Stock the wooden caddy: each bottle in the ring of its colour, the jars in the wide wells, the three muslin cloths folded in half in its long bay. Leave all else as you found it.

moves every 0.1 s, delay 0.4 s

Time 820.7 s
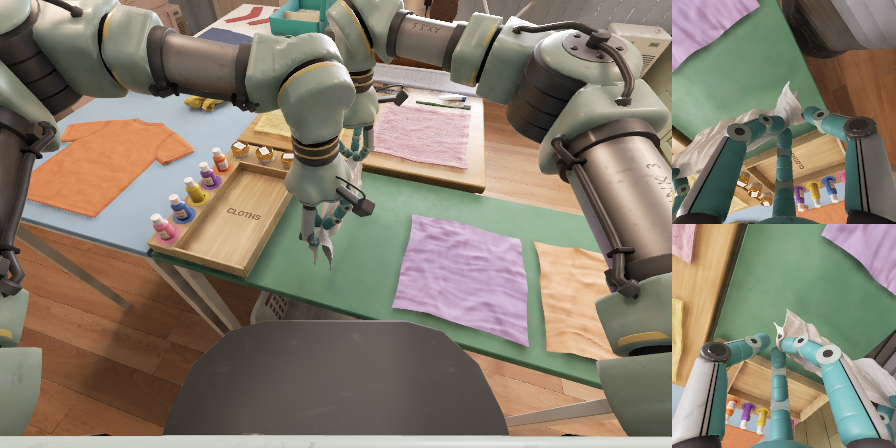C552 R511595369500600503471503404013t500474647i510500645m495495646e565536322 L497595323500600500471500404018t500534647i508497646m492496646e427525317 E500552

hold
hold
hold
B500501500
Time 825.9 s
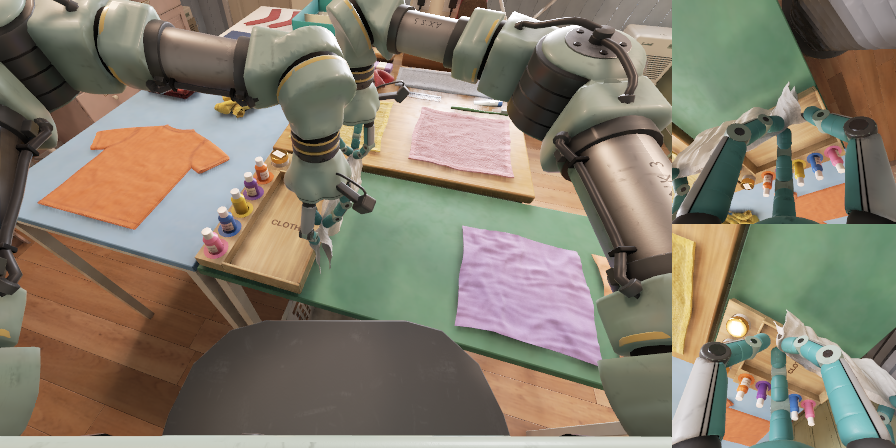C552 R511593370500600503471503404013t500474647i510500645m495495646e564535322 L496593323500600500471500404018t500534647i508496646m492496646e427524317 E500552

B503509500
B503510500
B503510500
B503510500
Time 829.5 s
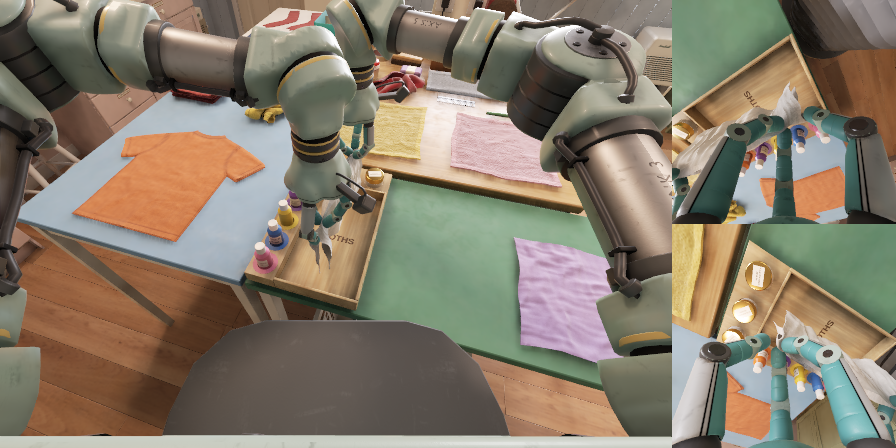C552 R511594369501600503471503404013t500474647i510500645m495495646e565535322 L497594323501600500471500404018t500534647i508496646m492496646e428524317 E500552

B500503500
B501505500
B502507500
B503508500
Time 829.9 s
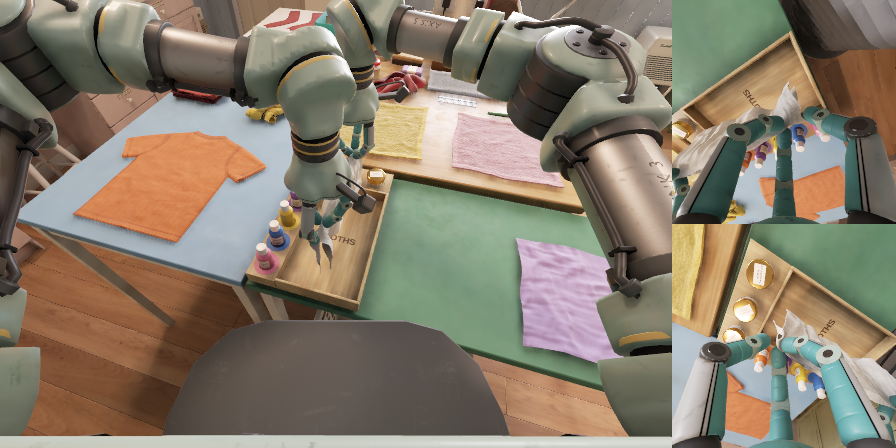C552 R511594369501600503471503404013t500474647i510500645m495495646e564535322 L497594323500600500471500404018t500534647i508496646m492496646e427524316 E500552

B503509500
B503509500
B503509500
B503509500
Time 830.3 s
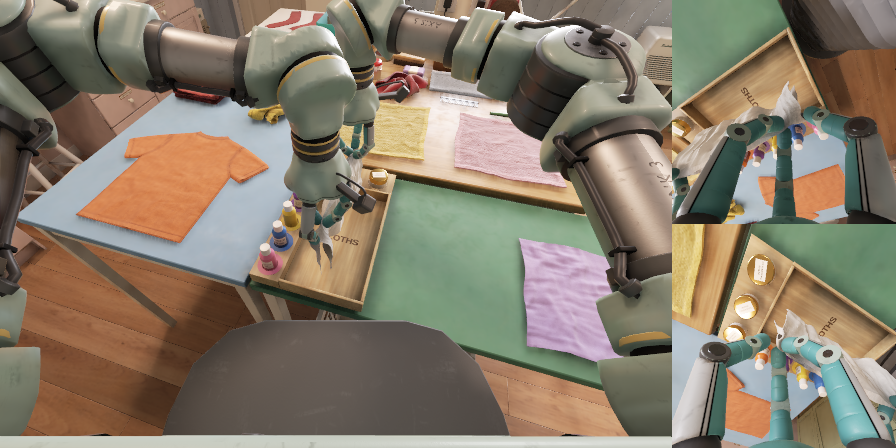C552 R511594370500600503471503404013t500474647i510500645m495495646e565535322 L497594323500600500471500404018t500534647i508496646m492496646e428524317 E500552

B502508500
B502507499
B502505500
hold
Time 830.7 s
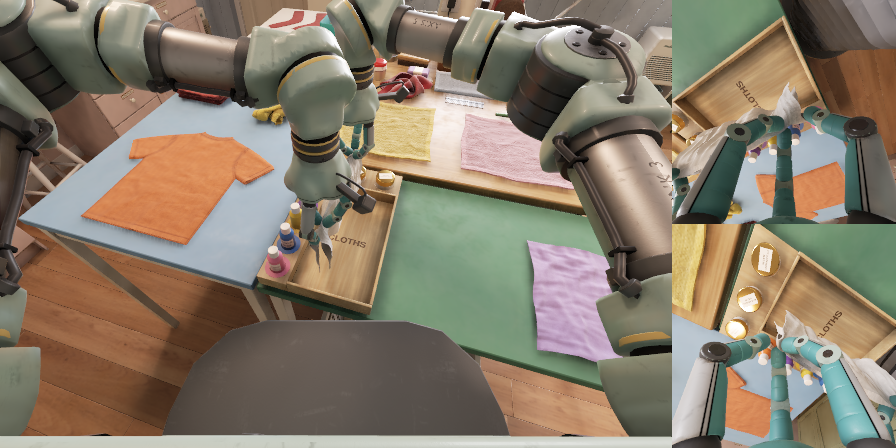C552 R511594369501600503471503404013t500474647i510500645m495495646e565535321 L497594323500600500471500404018t500534647i508496646m492496646e428524316 E500552

hold
hold
hold
hold
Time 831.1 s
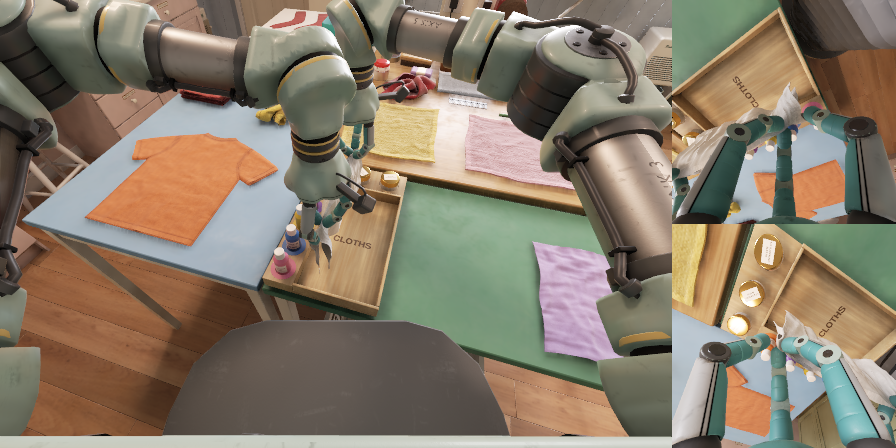C552 R511594369501600503471503404013t500474647i510500645m495495646e565535322 L497594323501600500471500404018t500534647i508496646m492496646e428524317 E500552

hold
hold
R499501499 L498500499
R498502499 L496501499
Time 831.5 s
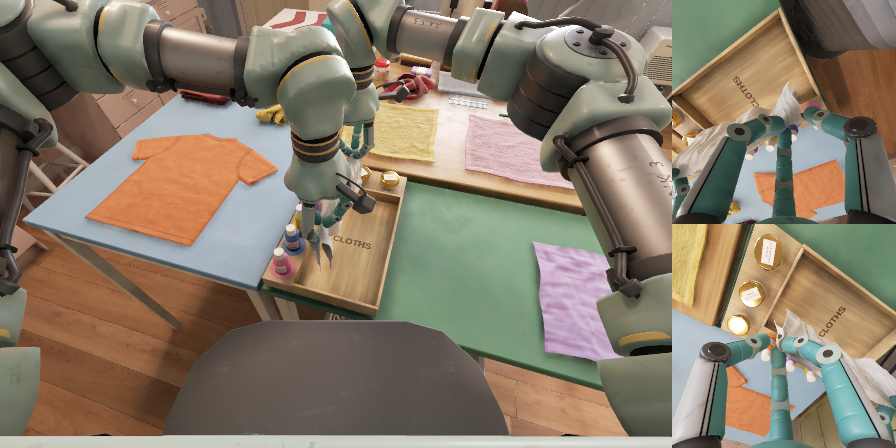C552 R511594369500600503471503404013t500474647i510500645m495495646e564535322 L497594323500600500471500404018t500534647i508496646m492496646e427524317 E500552

R496505499 L493502500
R494508500 L490503500
R493510500 L488504501
R492511500 L488504501
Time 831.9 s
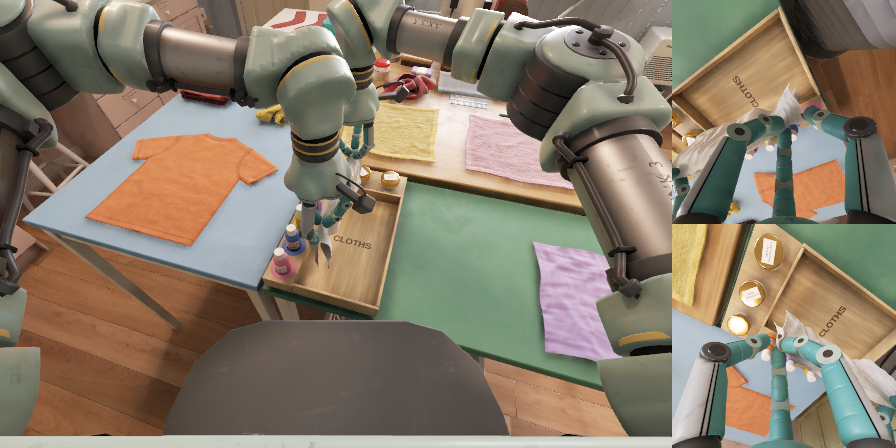C552 R510594369500600503471503404013t500474647i510500645m495495646e564535322 L496594323500600500471500404018t500534647i508496646m492496646e427524316 E500552

R492511500 L488504501
R493511500 L488504501
R493511501 L488505501
R492510501 L488505501
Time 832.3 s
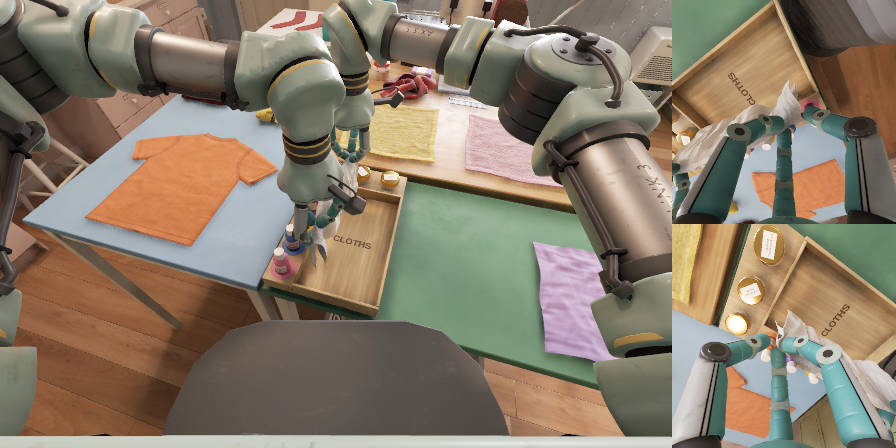C552 R508597370500600503471503404013t500474647i510500645m495495646e563537322 L493595324500600500471500404018t500534647i508496646m492496646e425525316 E500552

R491508502 L488505502
R490507502 L488505502
R489506502 L490505501
R488505502 L492506500
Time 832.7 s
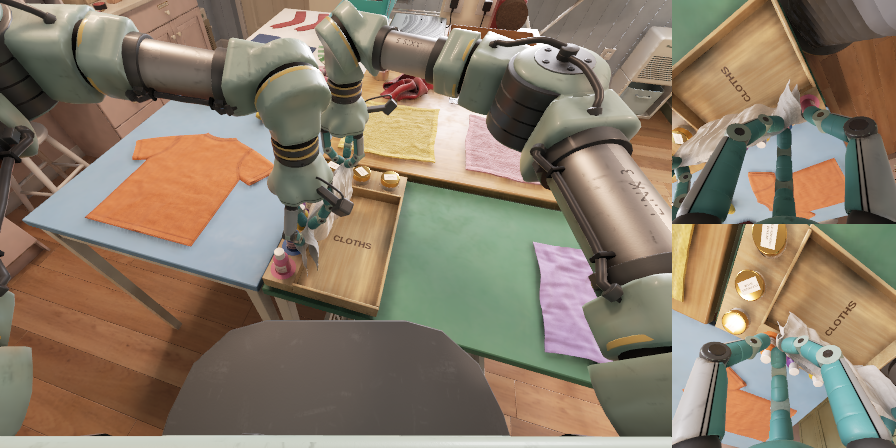C552 R506601370501600503471503404013t500474647i510500645m495495646e560540322 L490597324501600500471500404018t500534647i508496646m492496646e421526315 E500552

R490505502 L497508499
R491506502 L501509498
R495508501 L503510498
R498508500 L504509498
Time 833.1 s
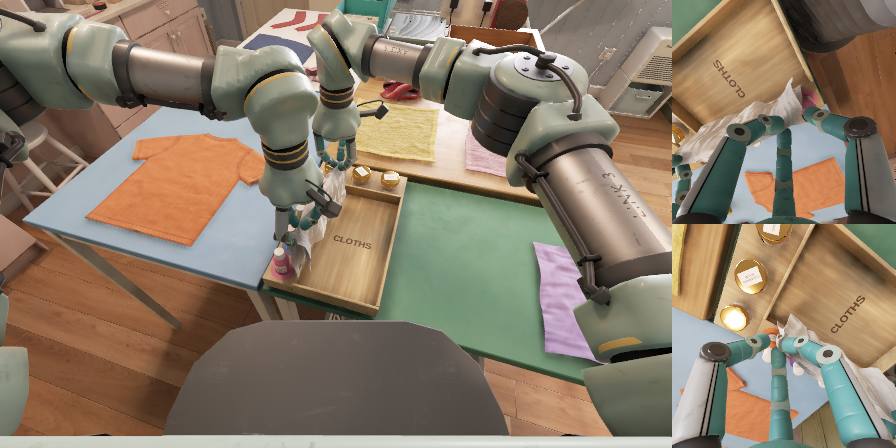C552 R503603371501600503471503404013t500474647i510500645m495495646e556542323 L486599325501600500471500404018t500534647i508496646m492496646e418527314 E500552

R500507499 L504507498
R501505499 L503505498
hold
hold
